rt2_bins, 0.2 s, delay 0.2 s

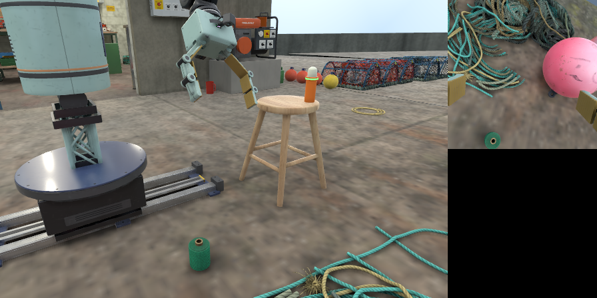R 302 -627 583, -12 -61 -78, -96 -13 25, 176. Camera -73 -1212 740, 49 79 -37, 85 -53 -1

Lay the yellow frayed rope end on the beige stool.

0 128 128 124 128 128 128 0
